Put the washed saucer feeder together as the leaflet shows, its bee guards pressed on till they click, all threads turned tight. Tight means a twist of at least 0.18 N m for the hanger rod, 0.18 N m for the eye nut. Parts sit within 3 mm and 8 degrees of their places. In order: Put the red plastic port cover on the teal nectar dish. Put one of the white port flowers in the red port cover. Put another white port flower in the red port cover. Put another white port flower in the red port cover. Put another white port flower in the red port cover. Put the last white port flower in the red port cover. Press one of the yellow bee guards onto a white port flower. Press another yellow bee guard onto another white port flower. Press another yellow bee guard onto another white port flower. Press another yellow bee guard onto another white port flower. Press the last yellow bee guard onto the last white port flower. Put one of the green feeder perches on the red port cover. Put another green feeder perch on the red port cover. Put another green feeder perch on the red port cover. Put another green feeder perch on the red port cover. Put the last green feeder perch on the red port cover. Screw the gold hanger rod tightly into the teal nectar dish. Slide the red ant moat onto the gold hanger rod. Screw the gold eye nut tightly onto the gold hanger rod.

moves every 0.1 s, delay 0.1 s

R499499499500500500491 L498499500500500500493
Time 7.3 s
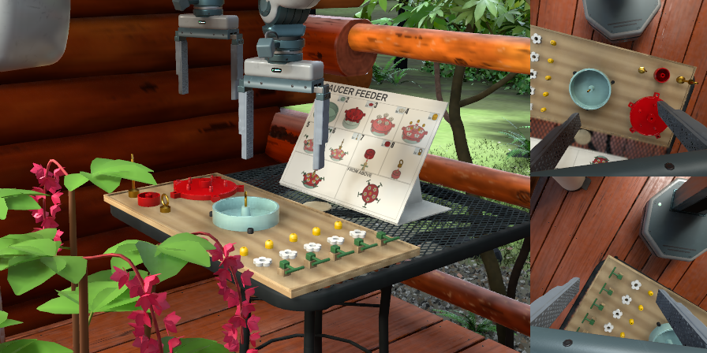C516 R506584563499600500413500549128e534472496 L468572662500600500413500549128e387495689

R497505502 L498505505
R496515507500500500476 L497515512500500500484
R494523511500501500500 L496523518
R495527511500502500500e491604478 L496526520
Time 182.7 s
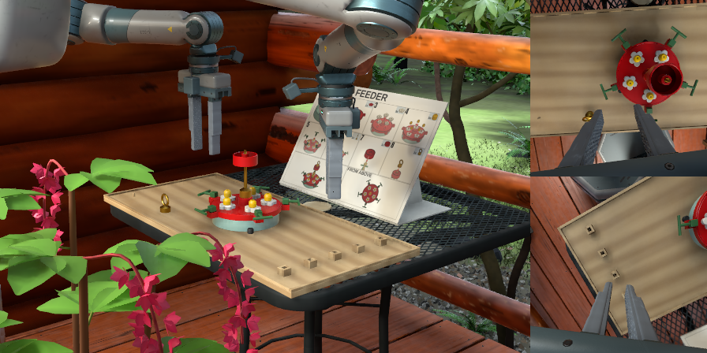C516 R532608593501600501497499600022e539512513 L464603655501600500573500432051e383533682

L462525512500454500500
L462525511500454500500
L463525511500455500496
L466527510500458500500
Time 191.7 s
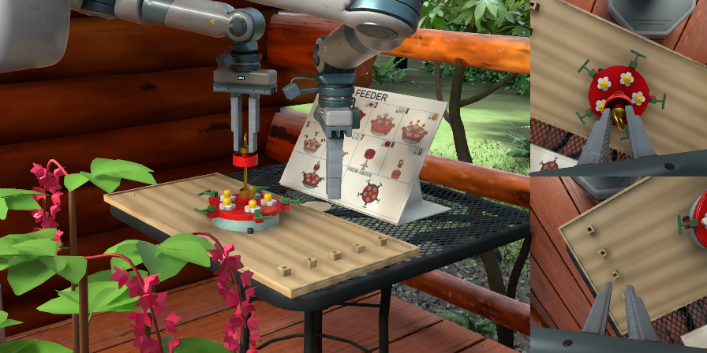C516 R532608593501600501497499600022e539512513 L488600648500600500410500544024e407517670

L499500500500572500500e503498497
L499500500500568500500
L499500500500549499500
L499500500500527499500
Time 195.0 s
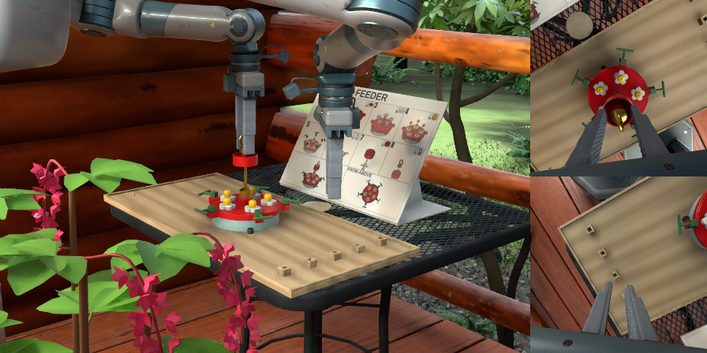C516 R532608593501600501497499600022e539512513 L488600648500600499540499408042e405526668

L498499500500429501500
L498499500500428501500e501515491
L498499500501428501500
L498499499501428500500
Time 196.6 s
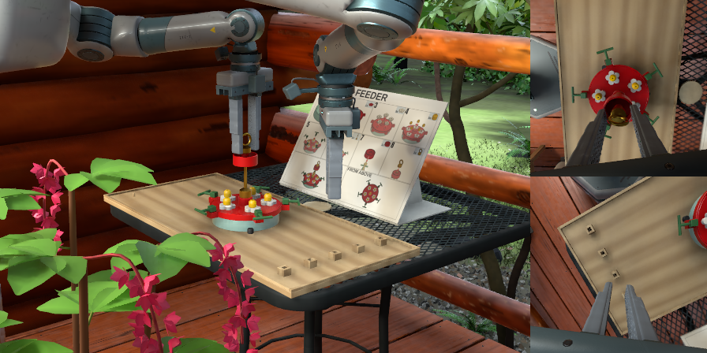C516 R532608593501600501497499600022e539512513 L488600647500600499573500569030e404538663

L499499500500570499500
L499499500500572499500
L499499500500572499500
L499499500501572499500
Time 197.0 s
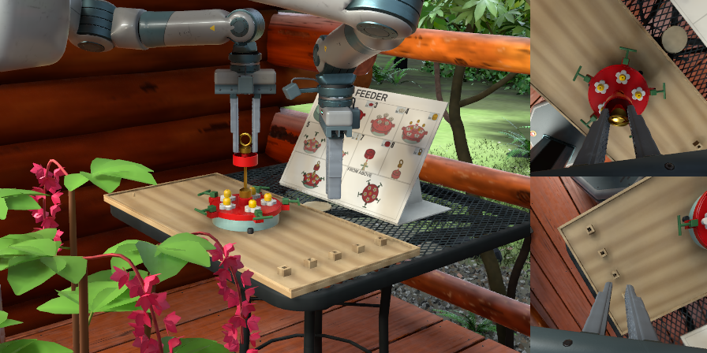C516 R532608593501600501497499600022e539512513 L488600647500600499599500485030e405532666

L499499500500572499500
L499499500500572499500
L499499500500572500500
L499499500500572500500
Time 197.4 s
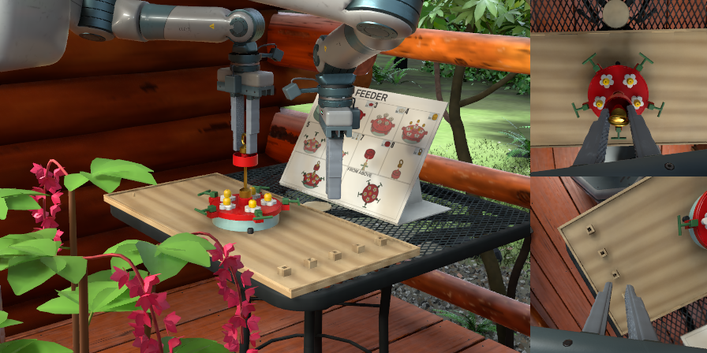C516 R532608593501600501497499600022e539512513 L488600647500600500563500423030e405528667

L499499500500572500500
L499499500500572499500
L499499500500572499500e503492501
L499499500500572499500
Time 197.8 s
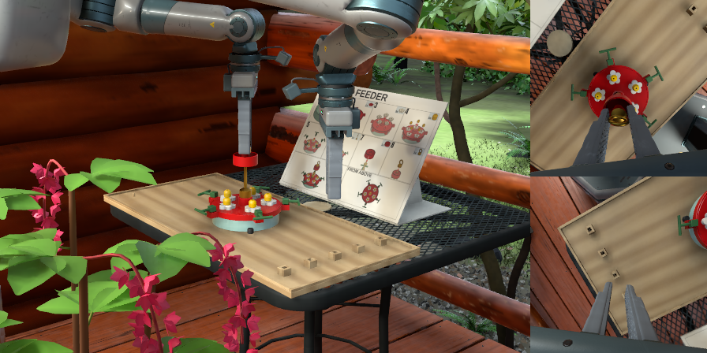C516 R532608593501600501497499600022e539512513 L488600647500600500485500401030e406523669

L499499500500572500500
L499499500500572500500
L499499500500572500500
L499499500500572500500
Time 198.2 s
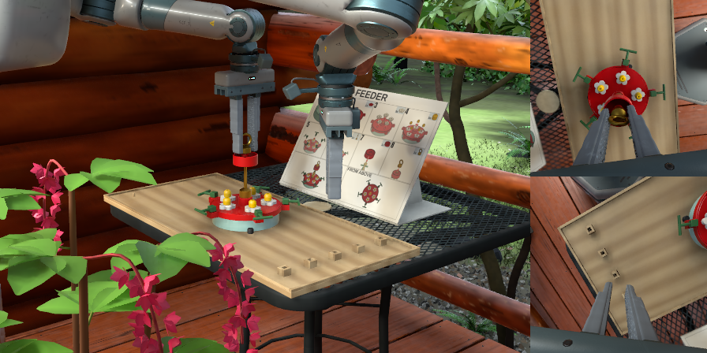C516 R532608593501600501497499600022e539512513 L488600648500600500417500445030e406520670

L499499500500572500500
L499499500500572499500
L499499500500572499500
L499499500500572499500
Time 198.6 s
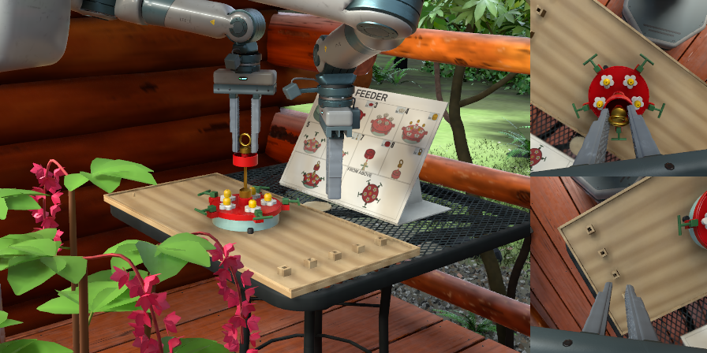C516 R532608593501600501497499600022e539512513 L488600648500600500403500525030e407517670

L499499500500572499500
L499499500500572499500
L499499500500568500500
L499499500500549500500
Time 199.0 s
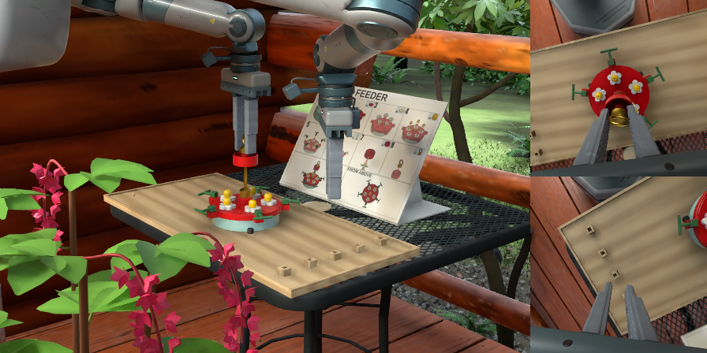C516 R532608593501600501497499600022e539512513 L488600647500600500453500588030e408515670

hold
hold
hold
hold
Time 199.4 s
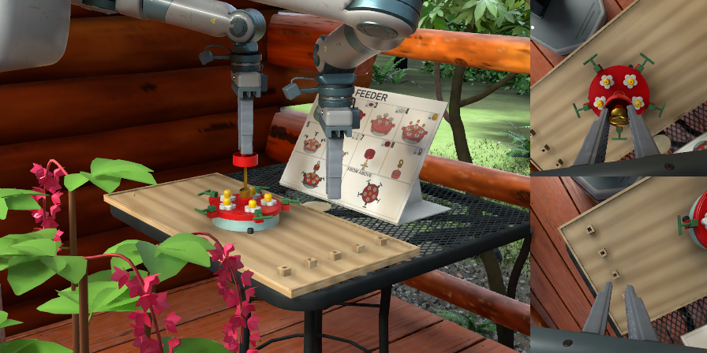C516 R532608593501600501497499600022e539512513 L488600647500600500484500599030e408514670

hold
L499498500500477500512e500506498
L499498500500454500500
L498499500500435500500
L498499499500430500500
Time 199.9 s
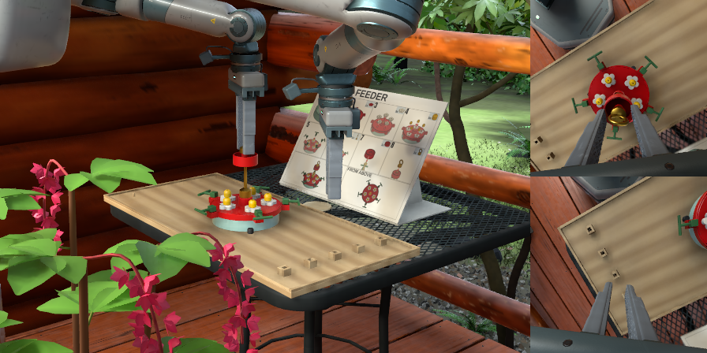C516 R532609593501600501497499600022e539512513 L489600648500600500464500593042e408515670

L498499499500429500500
L499499499500428500500
L499499499500428500500
L498499499500428500500
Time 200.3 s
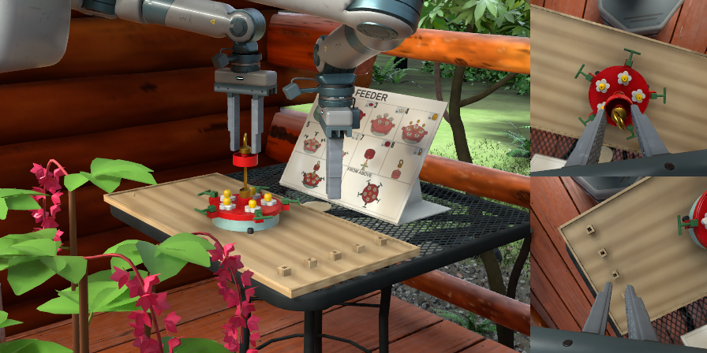C516 R532608593501600501497499600022e539512513 L488600648500600500404500528042e407517670

L498499500500428500500e499511497
L498499500500428500500
L499499499500428500500
L499499499500428500500
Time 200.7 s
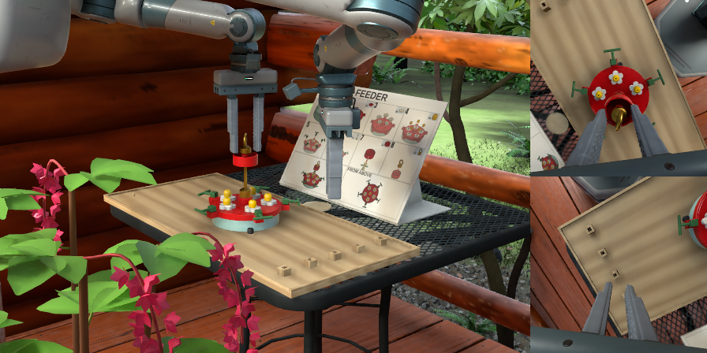C516 R532608593501600501497499600022e539512513 L488600648500600499410500456042e407520670

L499499499500428500500
L498499499500428500500
L498499500501428500500
L498499500500428500500e500513494
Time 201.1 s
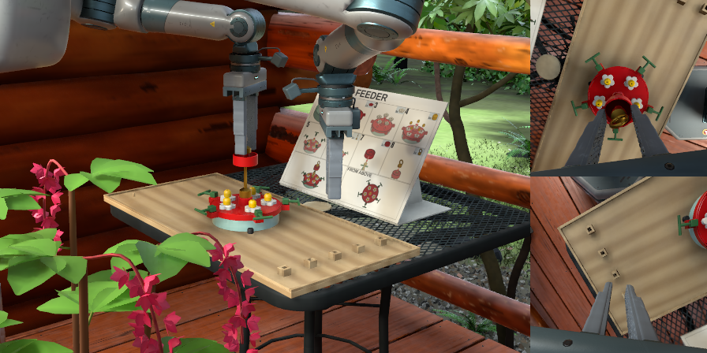C516 R532608593501600501497499600022e539512513 L488600647500600499472499404042e406523669

L499499500500428500500
L498499500500428500500
L499499500500428500500
L498499499500429500500
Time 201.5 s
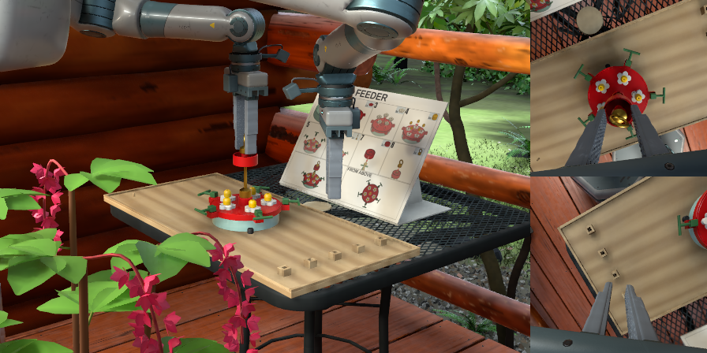C516 R532608593501600501497499600022e539512513 L488600648500600499553499415042e405527668

L499499499500429500500
L498499499500428501500
L499499499500428501500e502517488
L499499499500428501500
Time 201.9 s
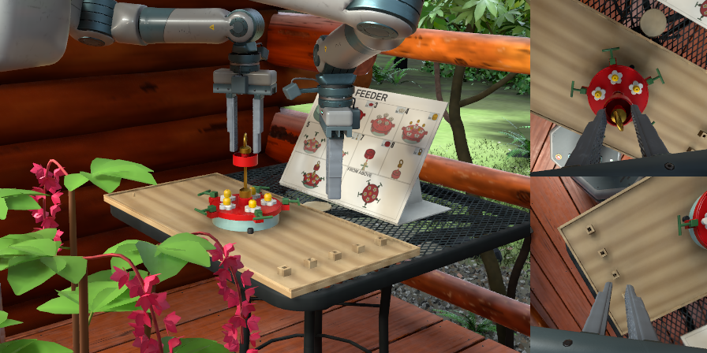C516 R532608593501600501497499600022e539512513 L488600648500600499600500492042e404532666

L499499499501428500500
L498499500501432500500
L498499500501451500500
hold
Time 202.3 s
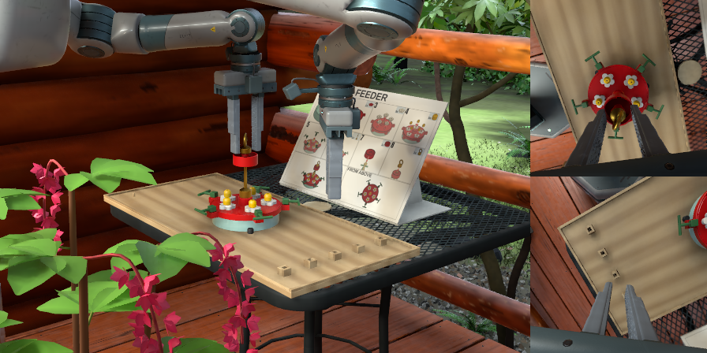C516 R532608593501600501497499600022e539512513 L489600647500600500580500560042e404537663

L499499500500491500500
hold
hold
hold
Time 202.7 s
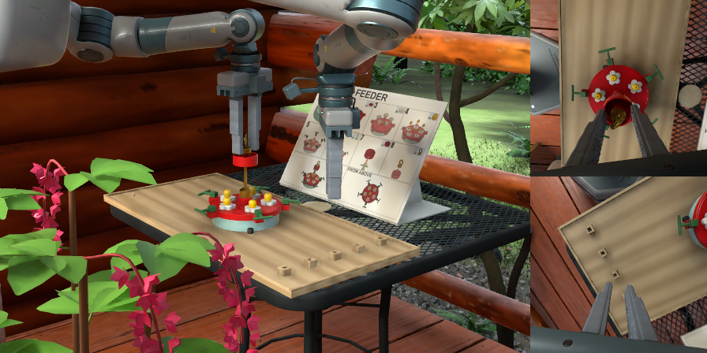C516 R532608593501600501497499600022e539512513 L488600648500600500564500577042e404538662

L498499500500523500470
L498499500500546500500
L498498500500565500500
L499498500500570500500
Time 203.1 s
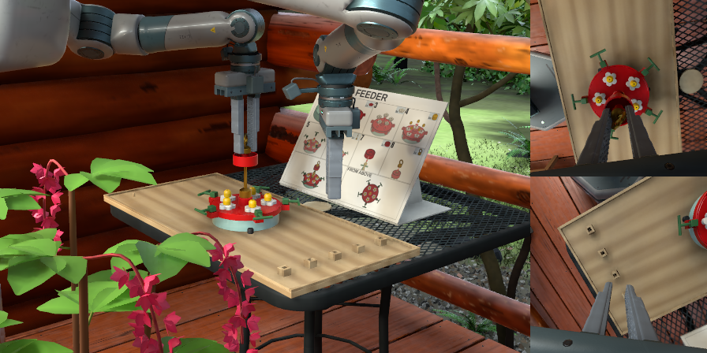C516 R532608593501600501497499600022e539512513 L488600647500600500584500554025e404537663

L499498501500572500500
L499498501500572499500
L499498501500572499500
L499499500500572499500
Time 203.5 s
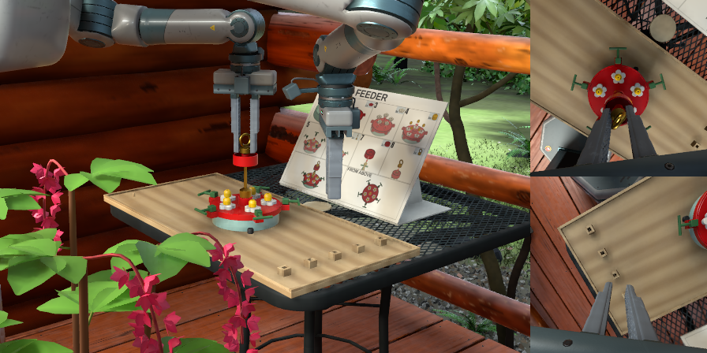C516 R532608593501600501497499600022e539512513 L488600647500600499597500475024e405531666

L499498500500572499500
L499498500500572499500
L500498500500572499500e504490501
L500498500500572499500
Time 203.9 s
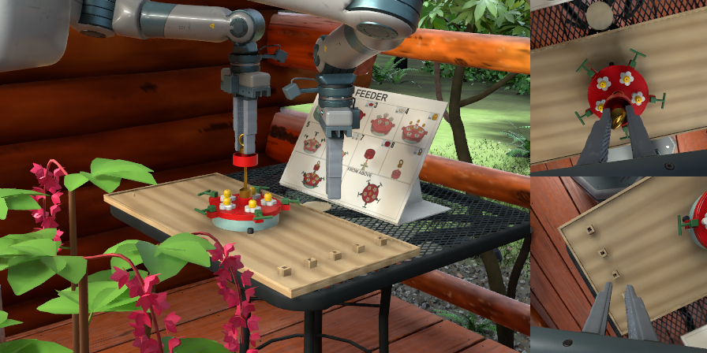C516 R532608593501600501497499600022e539512513 L488600647500600500546500411024e405526668

L500498500500572499500
L500498500500572499500
L500498500500572499500
L500498500500572499500
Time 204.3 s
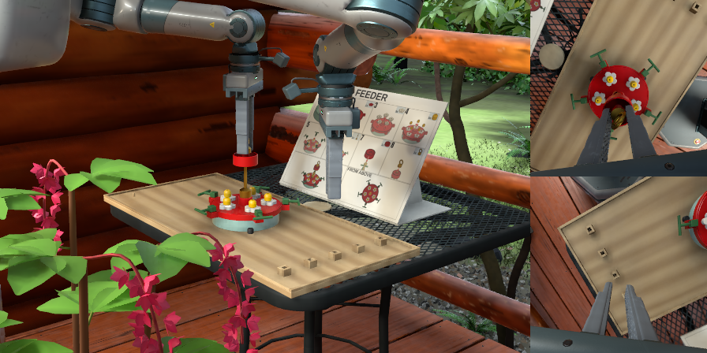C516 R532608593501600501497499600022e539512513 L488600648500600500465500406024e406523669

L500498500500572499500
L500498499499572500500
L499498499499572500500
L499498499499572500500
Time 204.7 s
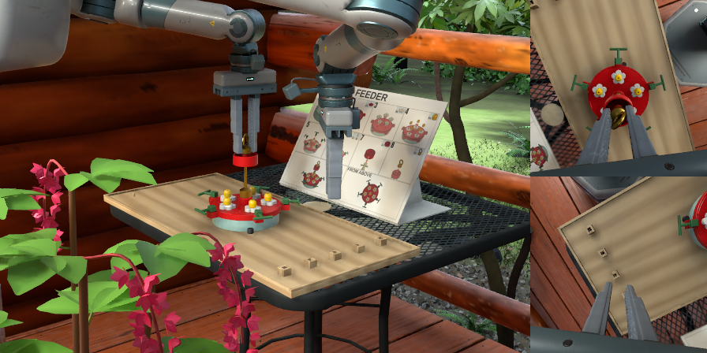C516 R532608593501600501497499600022e539512513 L488600648500600500407500463024e407519670

L499498499500572500500
L499498499500572500500
L499498499500572500500
L499498499500572500500
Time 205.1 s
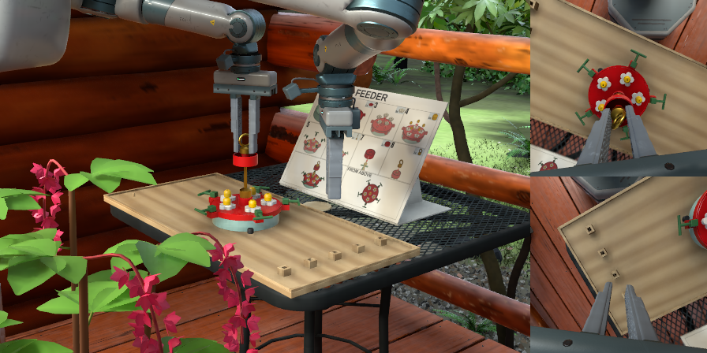C516 R532608593501600501497499600022e539512513 L488600648500600500410500544024e407516670

L499498499500572500500
L498498499500569500500e503498498
L498498500500549500500
L498498500500527500500
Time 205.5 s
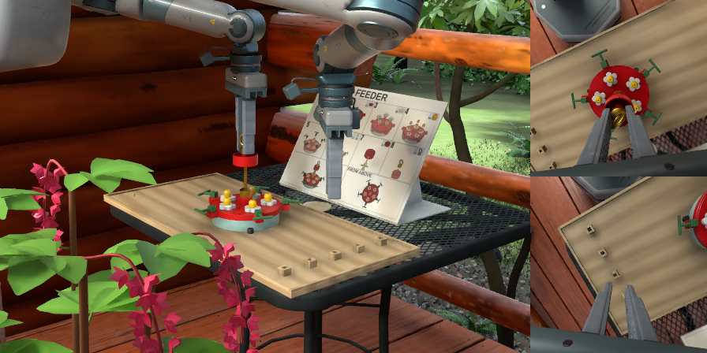C516 R532608593501600501497499600022e539512513 L488600648500600500470500596024e408514670

hold
hold
hold
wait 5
L498497501500477500518
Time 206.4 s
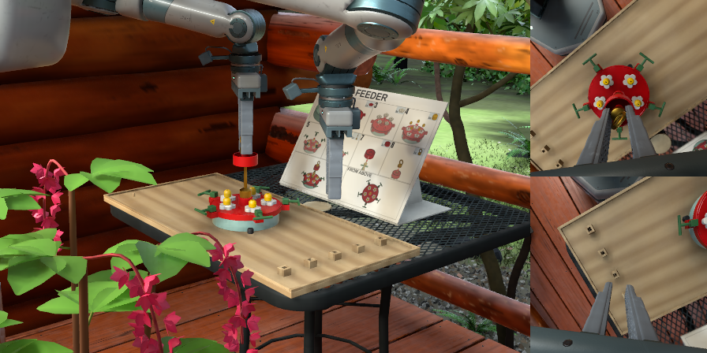C516 R532608593501600501497499600022e539512513 L488600647500600500485500599024e408514670

L498497501500453500500
L498497500500435500500
L498498500500429500500
L497498499500428500500
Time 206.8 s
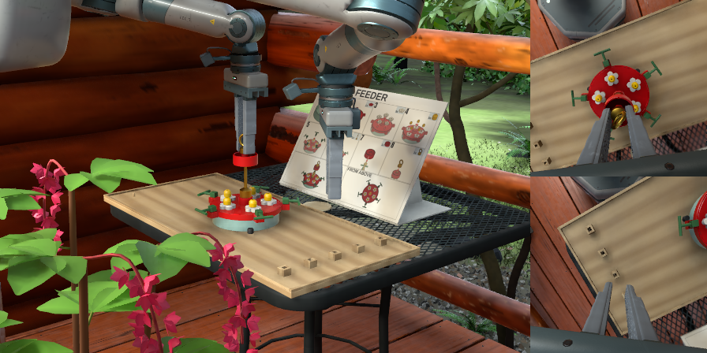C516 R532608593501600501497499600022e539512513 L488600648500600500447500585024e407515671

L498498499500428500500
L498499499500428500500
L499499499499428500500e501511496
L499499499499428500500
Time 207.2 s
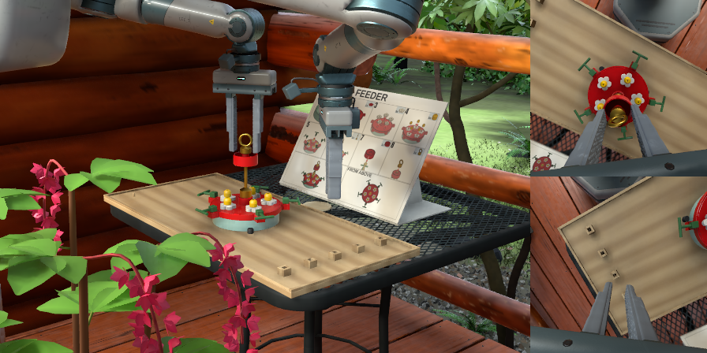C516 R532608593501600501497499600022e539512513 L488600648500600500401500517042e407517670

L498499500500428500500
L498499500500429500500
L498499499500429500500
L499499499500428500500
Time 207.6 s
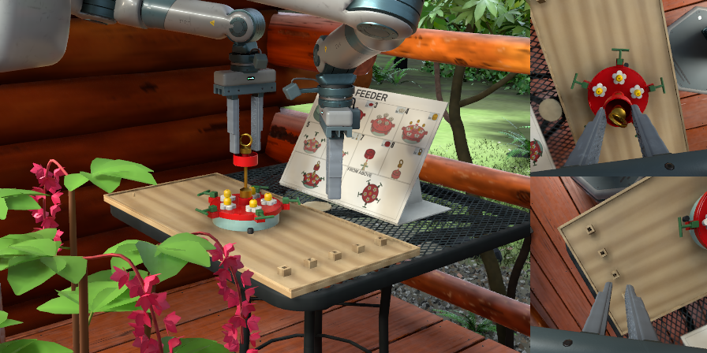C516 R532608593501600501497499600022e539512513 L488600648500600500428500431042e406520670

L499499499500428500500e500513495
L499499500500428500500
L498499500500428500500
L498499500500428500500
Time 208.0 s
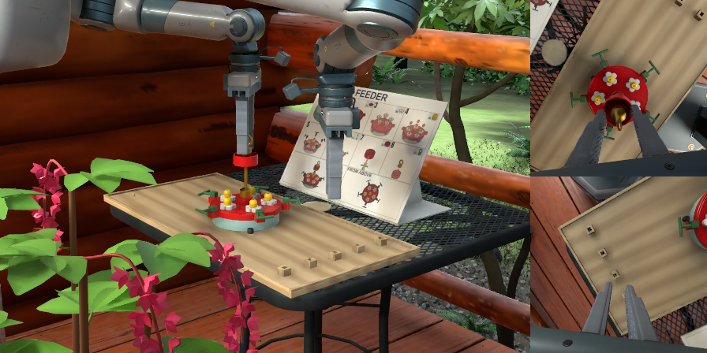C516 R532608593501600501497499600022e539512513 L488600648500600499503499400042e405525669

L498499499501428500500
L499499499501428500500
L499499499500428501500
L499499500500428500500
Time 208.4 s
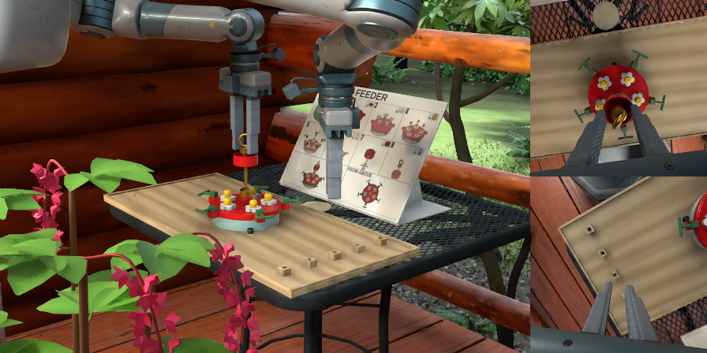C516 R532608593501600501497499600022e539512513 L488600648500600500569500428042e405527668

L499499500500428500500e500516490
L498499499500428500500
L498499499500428500500
L498499500500428500500
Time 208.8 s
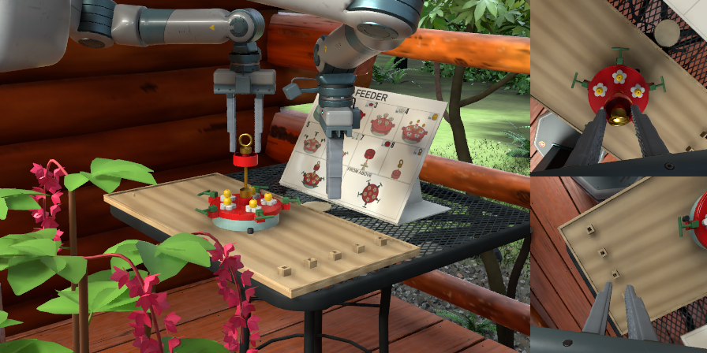C516 R532608593501600501497499600022e539512513 L488600648500600499599500513042e404534665

L499499500500432501500
L499499500500452501500
L498499499500474500500
hold
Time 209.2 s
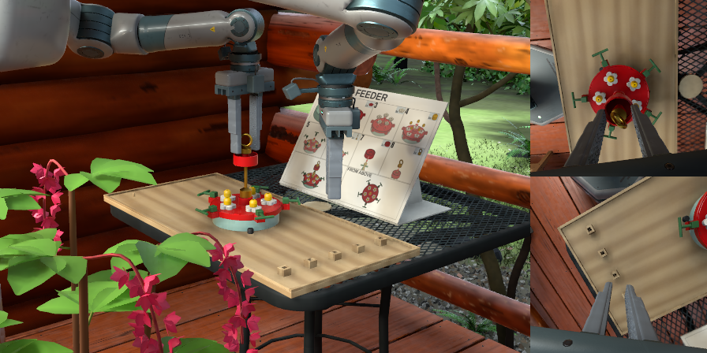C516 R532608593501600501497499600022e539512513 L488600648500600499570501572042e404537663

hold
hold
L499499500
L499499500500513500470
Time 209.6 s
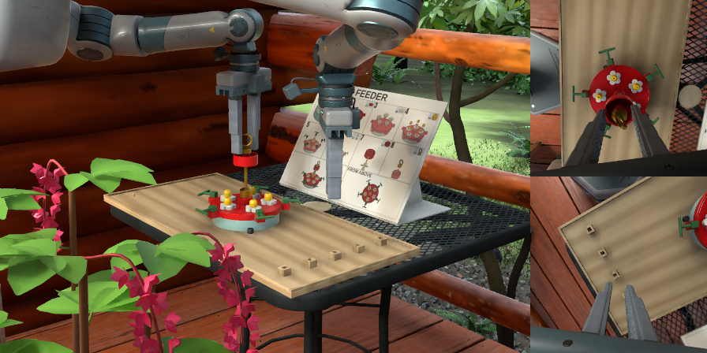C516 R532608593501600501497499600022e539512513 L488600648501600499564500577042e404538663

L499499500500535500500
L499499500501555500500
L498499499501567500500
L498498499500571500500
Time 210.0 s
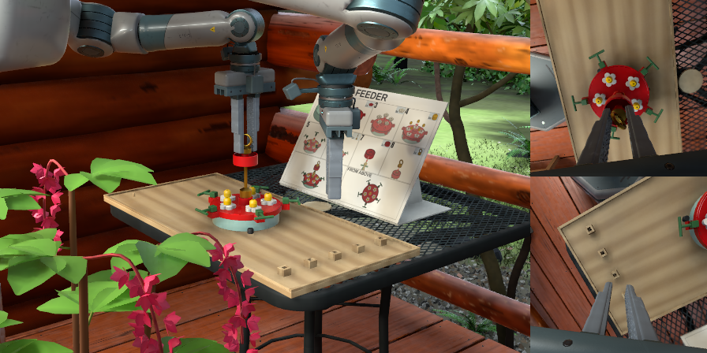C516 R532608593501600501497499600022e539512513 L488600648500600499584500554024e404535664

L498498499500572500500
L498498499500572500500
L498498499500572500500
L498498499500572500500
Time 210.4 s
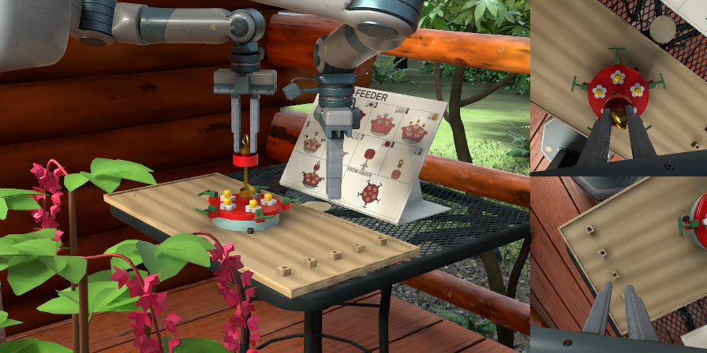C516 R532608593501600501497499600022e539512513 L488600648500600500597500474024e405530667

L498498499500572499500e504491502
L498498499500572499500
L498498499500572500500
L498498499500572500500
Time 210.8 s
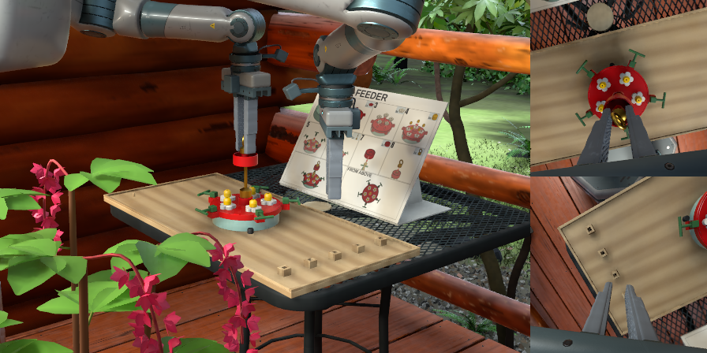C516 R532609593501600501497499600022e539512513 L488600648500600500546500411024e405526668

L498498500500572500500
L498498500500572500500
L498498500500572500500
L498498500500572500500
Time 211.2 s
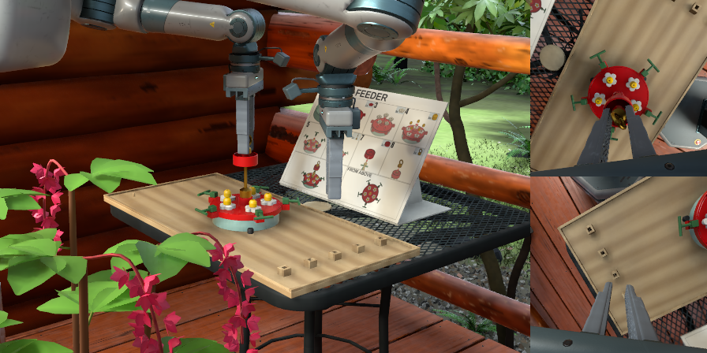C516 R532608593501600501497499600022e539512513 L488600648500600500455500411024e406521670

L498498500500572500500
L498498500500572500500
L498498500500572500500
L498498500500572500500
